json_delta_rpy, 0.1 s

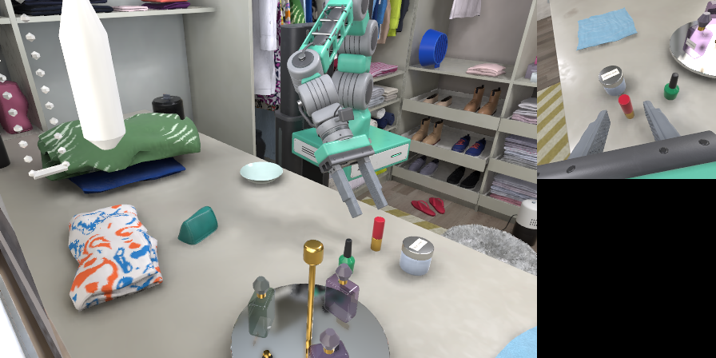R 481 -360 82, 71 -6 -70, -9 -100 0, 55. Camera 911 -883 475, -74 49 -45, 56 83 -1

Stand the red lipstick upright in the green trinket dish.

{"arm": {"position": {"x": 9.3, "y": -1.0, "z": -9.6}}}
